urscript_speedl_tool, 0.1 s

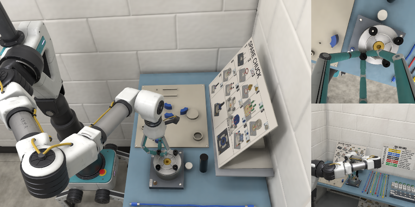R -80 987 588, 0 100 0, -23 0 -97, 16, tips 0 -14 199, 13 8 199, -12 7 199. Base. Camera 1073, -7 76 64, 100 9 0

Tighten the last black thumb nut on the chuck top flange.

speedl(in_tool([-0.004, -0.002, -0.003, 0.01, -0.01, -2.04]), a=5)
rq_move(230)
set_thumb([0.000, 0.000, 0.000])
set_index([0.000, 0.000, 0.000])
set_middle([-0.010, 0.004, -0.006])
set_base([0.000, 0.000, 0.00])
